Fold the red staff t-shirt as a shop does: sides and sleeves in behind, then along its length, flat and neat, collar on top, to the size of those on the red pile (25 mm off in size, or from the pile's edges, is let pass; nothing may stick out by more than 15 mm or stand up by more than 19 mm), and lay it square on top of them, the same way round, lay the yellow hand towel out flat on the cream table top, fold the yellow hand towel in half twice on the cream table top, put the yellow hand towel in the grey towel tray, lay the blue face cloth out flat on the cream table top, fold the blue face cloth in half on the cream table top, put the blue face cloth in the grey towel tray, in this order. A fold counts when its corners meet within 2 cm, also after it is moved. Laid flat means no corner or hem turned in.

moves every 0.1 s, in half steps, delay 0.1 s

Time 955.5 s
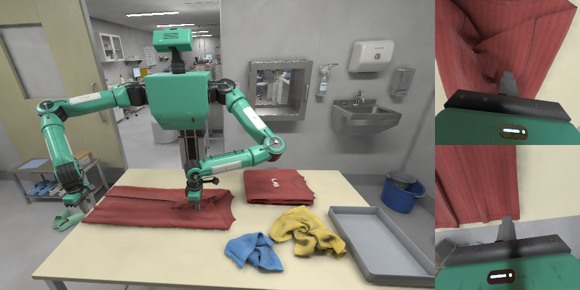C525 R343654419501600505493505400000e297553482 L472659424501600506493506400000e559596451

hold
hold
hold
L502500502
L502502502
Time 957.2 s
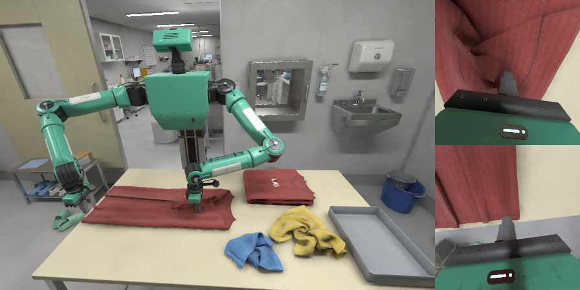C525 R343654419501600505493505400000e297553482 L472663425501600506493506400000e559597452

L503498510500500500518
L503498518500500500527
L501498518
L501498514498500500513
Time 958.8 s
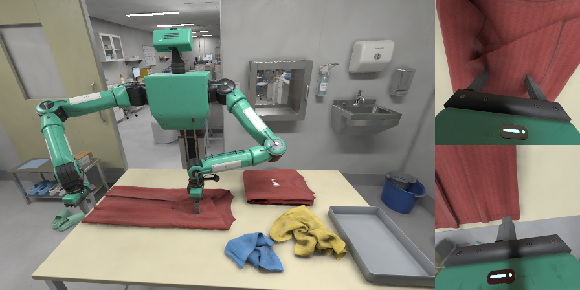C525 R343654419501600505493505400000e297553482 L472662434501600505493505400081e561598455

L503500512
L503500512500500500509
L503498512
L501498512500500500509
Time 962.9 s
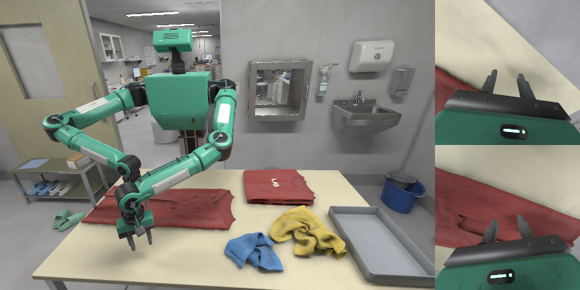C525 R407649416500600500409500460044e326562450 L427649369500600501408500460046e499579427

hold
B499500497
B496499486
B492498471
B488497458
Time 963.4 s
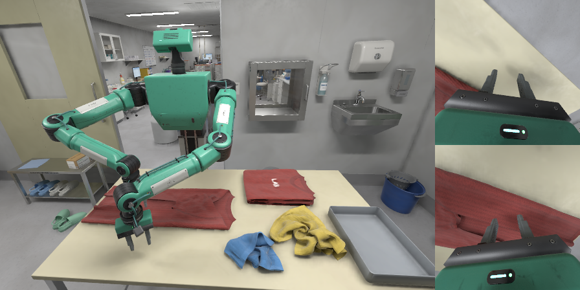C525 R405649417500600500408500461044e325562453 L425649370500600501408500461046e497579427

B485496447
B483495437
B481495431
B480496429
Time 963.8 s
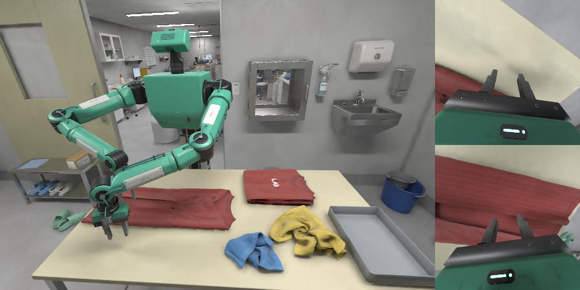C525 R381649436500600500402500479044e307562489 L392649385500600501402500479046e471579428

B481496431
B483496435
B484496442
B487496453
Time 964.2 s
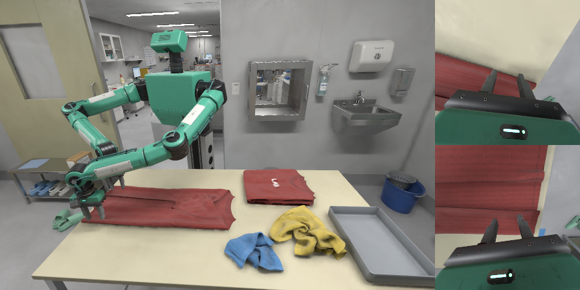C525 R362649457500600500400500497044e300562518 L363649406500600500400500497046e452579432

B491497467
B495499481
hold
hold
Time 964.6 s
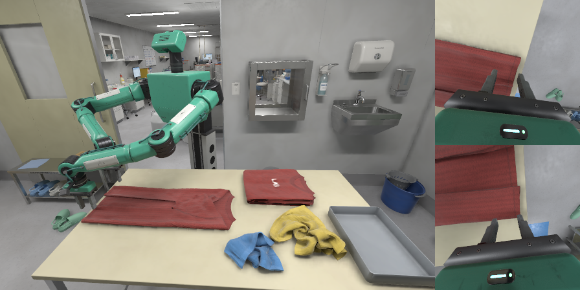C525 R352649472500600499400500508044e298562538 L348649420501600500400501508046e439579436

hold
hold
hold
hold
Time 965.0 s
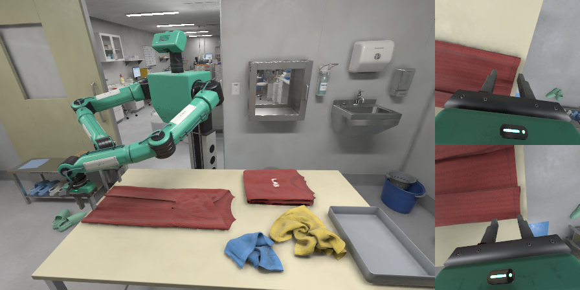C525 R352649471500600500400500508044e298562539 L348649420500600501400500508046e439579436

hold
hold
R502510499 L506508501
R502522499 L507518503
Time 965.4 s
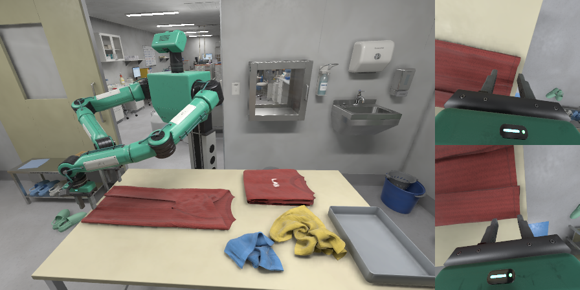C525 R352649471500600500400500508044e298562539 L348649420500600500400500508046e439579436

R502528499 L509528504
R502532499 L508530502498498501500
R502532499 L506534501
R502532499 L506534501
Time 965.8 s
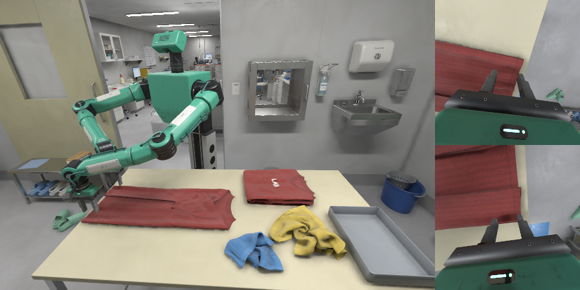C525 R352655471500600500400500508044e299565538 L350655420500600500400500507046e440582437

R501528502 L504530502
R501520502 L503522501
R503512501 L504512502
hold
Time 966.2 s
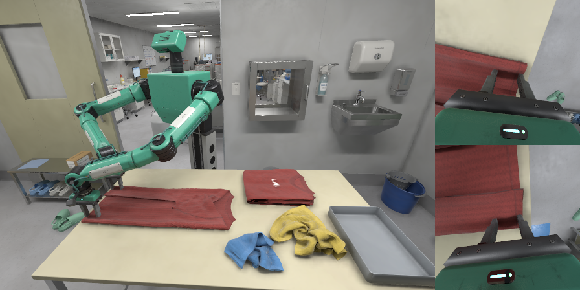C525 R352661471500600500400500508044e300569537 L350662420500600500400500507046e439585440

L503498501
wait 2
R501500502 L503500501
R501502502 L503502501
R503504501 L503504501
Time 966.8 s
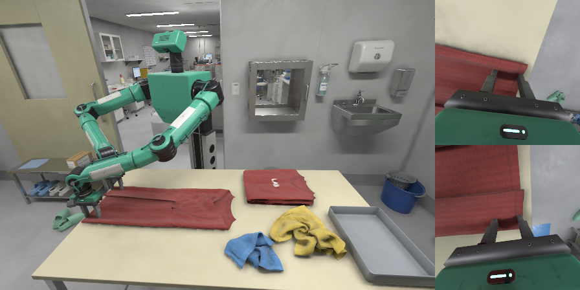C525 R352662471500600500400500508044e300569537 L350663420500600500400500507046e439585440

R503504501 L503506501500500500497
R503504501 L503506501500500500496
R501506502 L503504501
L504504502500500500503
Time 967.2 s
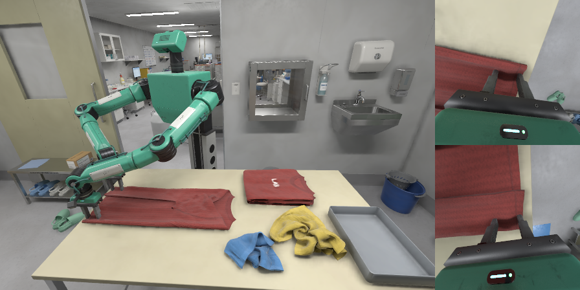C525 R352663471500600500400500508044e301570537 L350664420500600500400500507042e438586441

hold
R503504501 L504506500
hold
R501506502
hold
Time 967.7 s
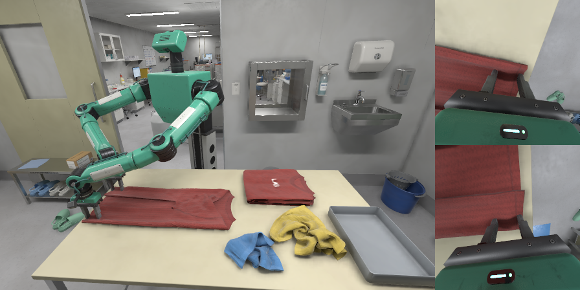C525 R352663471500600499400500508044e301570537 L350664420500600500400500507045e438586441

L504504502
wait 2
R503504501502500499495 L506504501500500500494
R506504501 L507504500
R507504500500500500495 L509506499499500498490
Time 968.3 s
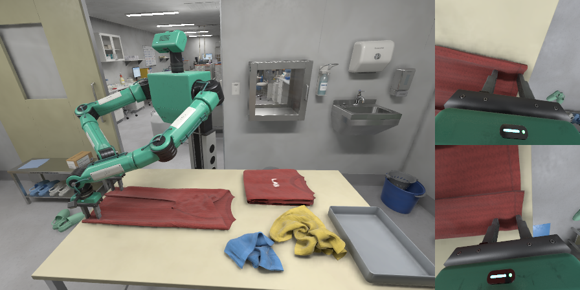C525 R352663470500600500400500508039e301570537 L350664420499600500400499507039e438586441

R508504502 L510506501
R508506502500500500494 L512504500502500499495
R508504502 L512506500
R508504502502500499495 L512506500500500500494
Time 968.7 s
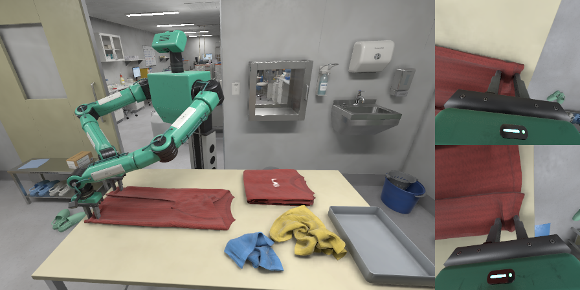C525 R353663470499600500400499508029e301570536 L351664420500600500400499507029e439586440

R510506501 L513506501
R510506501499500498495 L511506502499500498496
R508504502 L512506500
R508504502500500500494 L512506500501500497494
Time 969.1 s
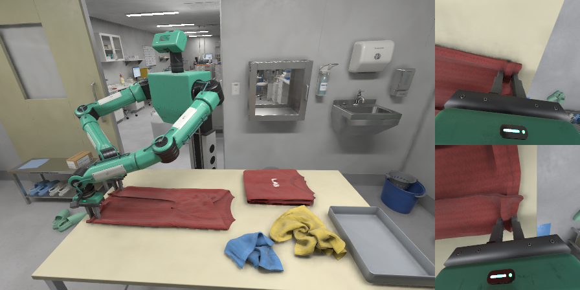C525 R355663470500600500400500507019e302571535 L352664420499600499400499507020e441586439

R508506502 L512506500
R511506502502500499493 L512506500500500500493
R511504502502500499493 L513506501500500500493
R511504502 L513506501
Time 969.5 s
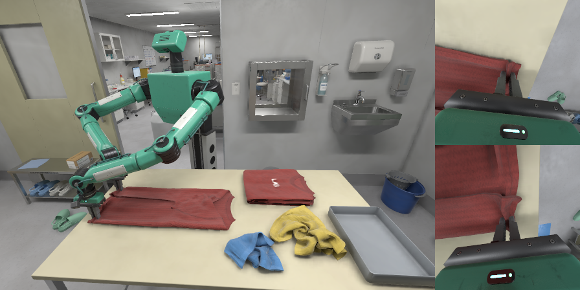C525 R356663470499600500400499507009e302571535 L354664420499600500400499507009e442587438

R511506502 L513506501
hold
hold
R506504501
L506508501
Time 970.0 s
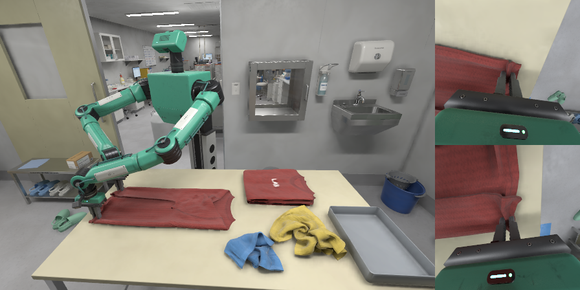C525 R357663470499600500400499507009e302571534 L355664420499600500400499507009e444587437

R504506502
hold
hold
R508500502 L510502501
R514492500499500498500 L517492501
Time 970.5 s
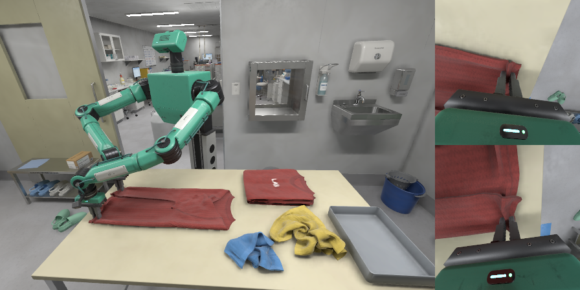C525 R357663470499600500400499507009e303571534 L355664420499600500400499507009e444587437

R523476499 L528478499
R533462500 L535462499502500499500
R542452499 L544452498
R547448496 L548446498
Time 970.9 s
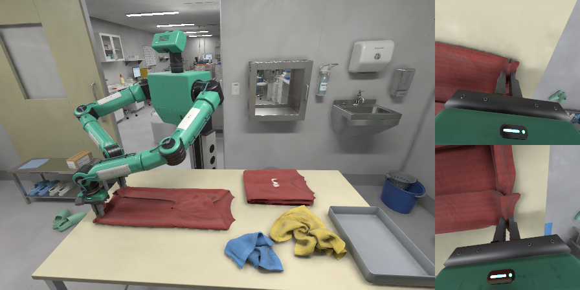C525 R363658470500600500400500507009e303570533 L361658419500600500400500507009e450586433

R550448497 L550446497
R550450497 L550450497
R553450497 L552452496
R553452497e518480465 L553452497
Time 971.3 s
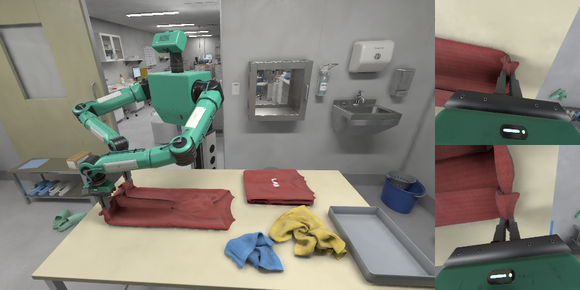C525 R373646469500600500400500507009e305567527 L371647418500600500400500507009e462583426

R553452497 L553452497
R553452497 L553452497
R553454497 L554452496e548476482
R553454497 L553452497e546474483
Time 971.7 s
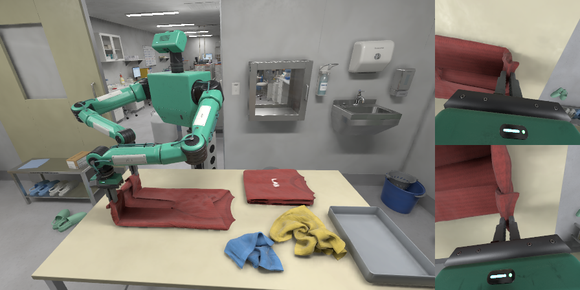C525 R386635468500600500400500507009e311562518 L384636417500600500400500507009e477577420

R553452497 L553452497
R553452497 L553452497
R553452497 L553452497
R551452498 L553452497
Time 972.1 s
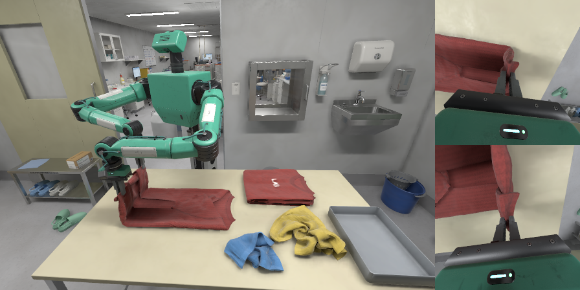C525 R397626466500600500400500507009e316559512 L395627416500600500400500507009e486574418

R550452497 L550452497
R550452497 L550452497
R551454498 L551452498
R551452498 L551452498
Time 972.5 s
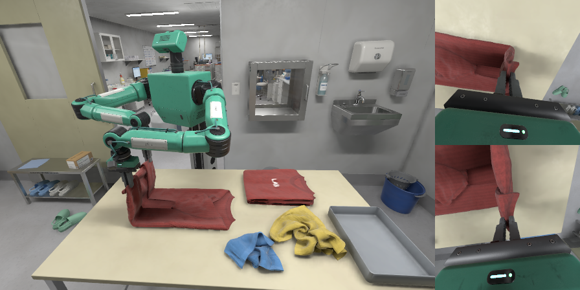C525 R408615465500600500400500507009e323554504 L406616415500600500400500507009e497569417

R551450498 L550450497
R551452498 L550450497
R550452497 L551450498
R548454498 L551452498
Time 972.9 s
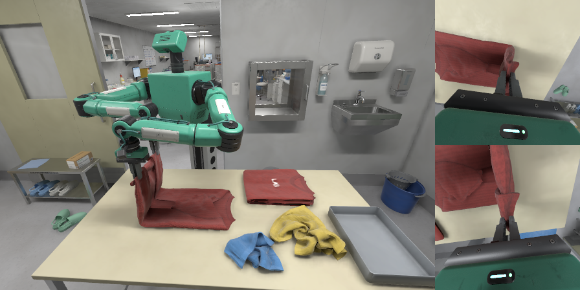C525 R420605464500600500400500507009e332549497 L417606414500600500400500507009e508564417

R545458500 L546456497
R538464500 L538462500
R526474500 L527474502
R514482500 L515482502
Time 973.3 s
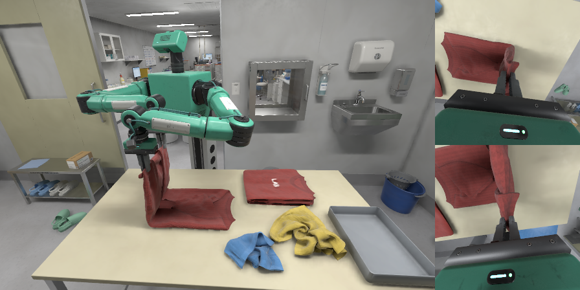C525 R430596463500600500400500507009e341544491 L428597413500600500400500507009e518559418

R506490501 L506490501
hold
hold
hold
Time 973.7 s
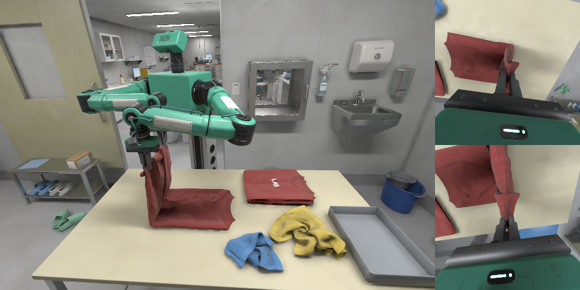C525 R430595463500600500400500507009e342543491 L428596413500600500400500507009e519559418

hold
hold
R499500506 L498498504
R497500507 L496498505
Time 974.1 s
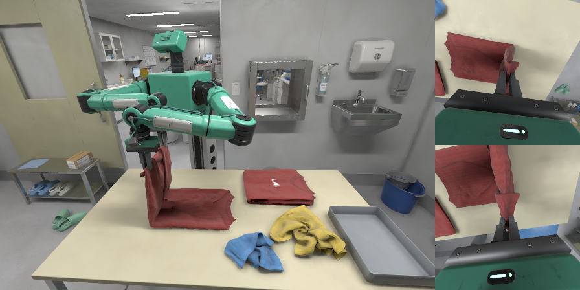C525 R431595463500600500400500507009e342543491 L428596413500600500400500507009e519559418

hold
hold
hold
hold
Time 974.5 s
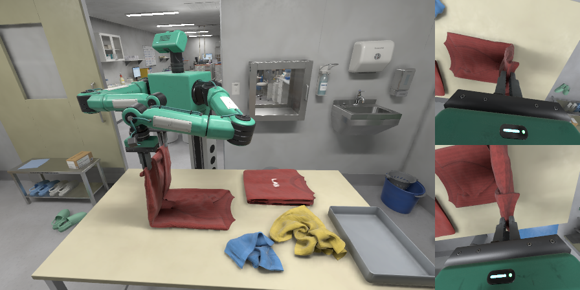C525 R430595464500600500400500507009e342544491 L428596413500600500400500507009e518559418

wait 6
R498498504
L498496504
R495498503 L495496503 B499501500
R493498504 L493498504 B499502500
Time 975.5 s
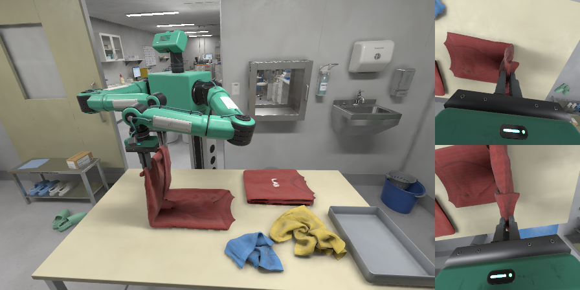C525 R430595464500600500400500507009e342544491 L428596413500600500400500507009e518559418

R493498504 L493498504 B499503501
R490498504 L490498504e491494496 B498504501
R488500503500502500500 L486498504 B497504501
R486500504 L484496505 B497505501
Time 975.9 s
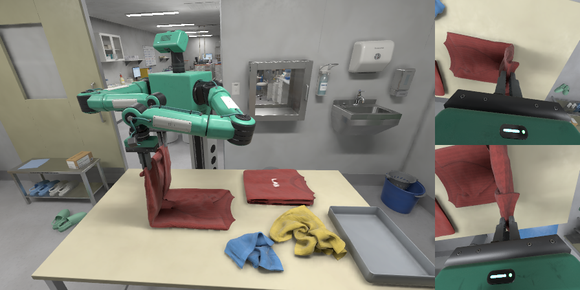C525 R430595464500600500400500507009e342543491 L428596413500600500400500507009e519558418

R483498506 L483498506500502500500 B497506502
R482498504 L480498506 B497507502
R482498504 L479498504 B496508502
R478498507 L477498505 B495509502
